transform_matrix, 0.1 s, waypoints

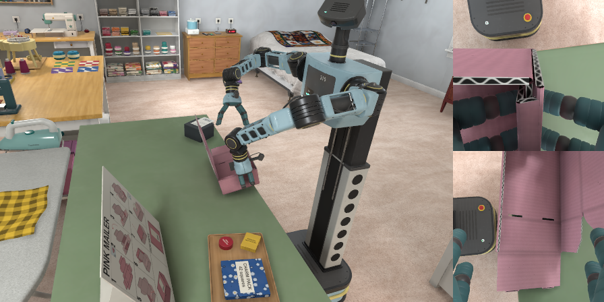R 402 -204 1043, 11 49 -86, 99 -9 7, 112, tips 19 -66 131, 19 66 131, -19 67 131, -19 -66 131. L 436 91 900, -25 3 -97, 13 99 -1, 3, tips 19 10 106, 19 -9 106, -19 -8 107, -19 11 107. Base. Camera 874 1073 1655, -29 -82 -49, -95 31 4
right matrix: 0.043 0.993 0.110 0.402 0.865 -0.092 0.493 -0.204 0.500 0.074 -0.863 1.043; gripper: 0.112; thumb: 0.019 -0.066 0.131; index: 0.019 0.066 0.131; middle: -0.019 0.067 0.131; ring: -0.019 -0.066 0.131
left matrix: -0.960 0.133 -0.248 0.436 0.131 0.991 0.028 0.091 0.249 -0.005 -0.968 0.900; gripper: 0.003; thumb: 0.019 0.010 0.106; index: 0.019 -0.009 0.106; middle: -0.019 -0.008 0.107; ring: -0.019 0.011 0.107
base: 0.000 0.000 0.000

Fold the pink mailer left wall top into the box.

right matrix: 0.195 0.955 0.225 0.390 0.619 -0.297 0.727 -0.204 0.761 -0.003 -0.649 0.966; middle: -0.019 0.066 0.130
left matrix: -0.954 0.298 -0.032 0.467 0.298 0.955 0.011 0.111 0.034 0.001 -0.999 0.870; gripper: 0.000; thumb: 0.019 0.001 0.100; index: 0.019 0.005 0.095; middle: -0.019 0.008 0.093; ring: -0.019 -0.006 0.089
